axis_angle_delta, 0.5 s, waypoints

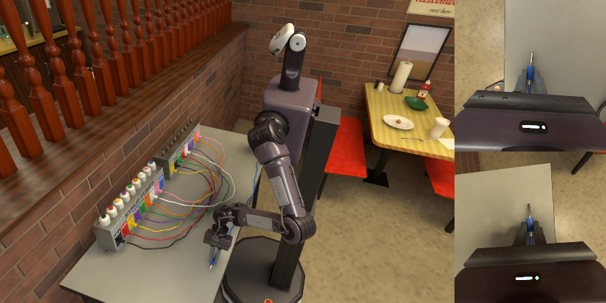R 208 -509 795, 1 -42 -91, -100 -2 0, 15. L 190 364 795, 1 42 -91, 100 -1 0, 15. Base. Camera -48 1010 1878, 24 -76 -60, -94 -34 5

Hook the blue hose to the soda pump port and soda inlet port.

right position: 0.6 0.0 0.7; rotation: 0.00 -0.01 1.00 1.5; gripper: 0.0
left position: 0.5 -0.1 0.9; rotation: 0.05 0.05 -1.00 1.0; gripper: 0.0
base: 0.0 0.0 0.0
